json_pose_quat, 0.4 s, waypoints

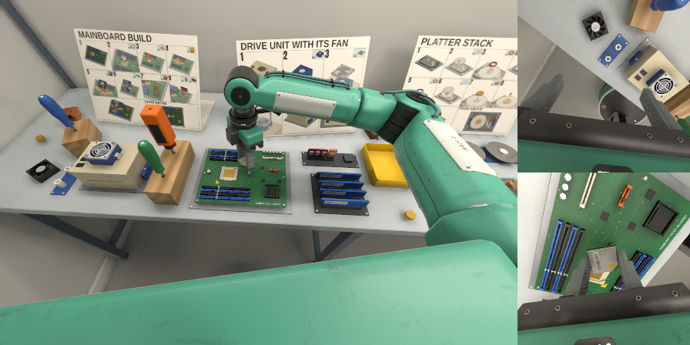R 502 -18 923, -13 3 -99, -90 -42 11, 39. L 538 565 1119, -1 0 -100, 33 -94 0, 110. Base. Camera 128 -7 1372, 58 -8 -81, -13 -99 0
{"right": {"position": [0.502, -0.018, 0.923], "rotation": [0.025, 0.839, -0.540, -0.063], "gripper": 0.039}, "left": {"position": [0.538, 0.565, 1.119], "rotation": [0.002, 0.986, 0.167, -0.004], "gripper": 0.110}, "base": [0.000, 0.000, 0.000]}

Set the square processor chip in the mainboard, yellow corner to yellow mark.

{"right": {"position": [0.496, 0.030, 0.902], "rotation": [0.007, 0.674, -0.739, -0.011], "gripper": 0.035}, "left": {"rotation": [0.003, 0.987, 0.164, -0.001]}}
